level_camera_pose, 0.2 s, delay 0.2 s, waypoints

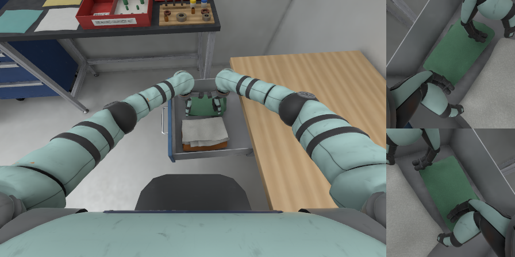R 127 633 403, 14 82 -56, -20 58 79, 36, tips 13 15 104, 17 63 105, 4 64 105. L -28 631 390, -5 81 -58, -8 -58 -81, 35, tips 12 -15 104, 18 -64 105, 4 -63 105. Base. Head 0 57. Camera 1347, 0 90 43, 100 0 0
R532658351514582444480558579036t500500500i500500500m500500500 L493658347495581442492442419035t500500500i500500500m500500500 B500500500 E500500

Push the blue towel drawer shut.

R532652352512588453478548585036m500500499 L493652348495587452491451413035t500501500i500499500m500499500
